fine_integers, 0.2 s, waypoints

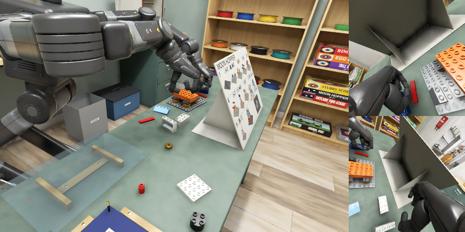R 532 -101 897, 1 -1 -100, 98 20 0, 24, tips 17 19 106, 16 74 108, 6 43 74, -10 40 66, -22 39 59. L 639 228 794, 0 0 -100, -88 47 0, 0, tips 17 -40 106, 19 -51 108, 7 -44 69, -10 -41 61, -21 -40 55. Base. Camera 492 -760 1173, 1 87 -49, 100 3 8
53186,-10119,89682,19806,24272,-13,2448,1656,1922,10632,1644,7433,10778,631,4306,7389,-980,4045,6614,-2159,3897,5910,63859,22782,79439,16139,-26930,42,0,1737,-3952,10603,1921,-5113,10755,653,-4373,6866,-968,-4143,6063,-2125,-4013,5518,0,0,0

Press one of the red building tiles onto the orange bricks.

53181,-10110,89685,19882,24255,-12,2439,1619,1954,10756,1612,7451,10776,630,4283,7321,-985,4064,6605,-2103,3920,5842,63861,22690,77340,16267,-26895,60,0,1759,-4175,10494,1912,-4900,10647,643,-4368,6850,-980,-4067,6119,-2093,-4012,5514,-22,-38,2
